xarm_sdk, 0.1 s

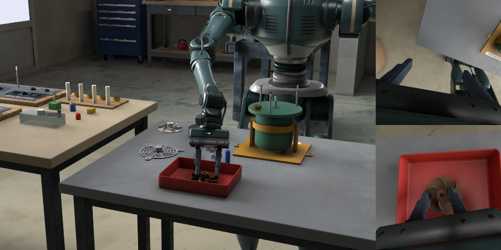R 710 -172 33, 50 5 -87, 9 -100 0, 43. L 298 373 310, 0 0 -100, 0 -100 0, 110. Base. Camera 2080 113 599, -93 -23 -29, -24 97 0
right.set_servo_cartesian([710.2, -171.9, 33.3, -179.8, -29.9, 5.0])
right.set_gripper_position(329)
left.set_servo_cartesian([298.4, 373.2, 309.6, -180.0, -0.1, 0.1])
left.set_gripper_position(850)
base.move(0.0, 0.0, 0.0)

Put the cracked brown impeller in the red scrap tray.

right.set_servo_cartesian([709.7, -172.9, 31.5, -179.9, -29.8, 5.1])
right.set_gripper_position(433)
left.set_servo_cartesian([298.7, 373.0, 309.8, -180.0, -0.1, 0.1])
base.move(0.1, -0.1, 0.0)
